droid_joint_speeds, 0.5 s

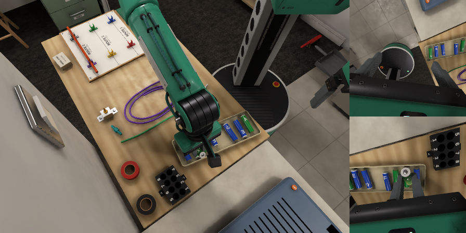R joints 105 59 -117 92 100 -70 -2, 625 -407 97, 6 8 -99, 52 -85 -4, 17. L joints 98 5 -81 82 -83 100 -102, 565 -89 265, 0 0 -100, 0 -100 0, 110. Torso joints 636. Camera 834 -462 710, -46 -2 -89, -2 100 -1

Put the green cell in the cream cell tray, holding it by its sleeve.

[-0.03, -0.36, -0.10, -0.04, 0.13, -0.51, 0.37, 1.00, 0.00, 0.00, 0.00, 0.00, 0.00, 0.00, 0.00, 0.00, 0.001]
